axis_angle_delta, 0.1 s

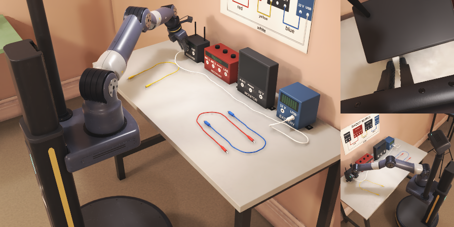R 672 419 857, 37 1 -93, 2 -100 0, 13. Base. Camera -346 -1254 1797, 40 72 -56, 86 -51 -5

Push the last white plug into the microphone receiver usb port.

position: 0.1 -0.1 -0.1; rotation: -0.13 -0.99 -0.04 0.2; gripper: 0.0
